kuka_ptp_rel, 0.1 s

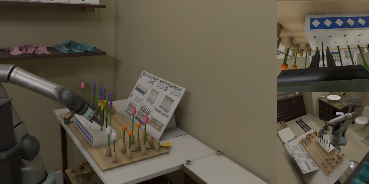R joints 81 -30 5 141 46 38 -64, 212 -289 114, 53 -46 -71, 66 75 0, 18. Torso joints 320. Camera -920 -733 670, 93 21 -31, 24 -97 4

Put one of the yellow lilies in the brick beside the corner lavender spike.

PTP_REL {A1 0.05, A2 -0.36, A3 -0.10, A4 0.05, A5 -0.23, A6 0.30, A7 0.19}
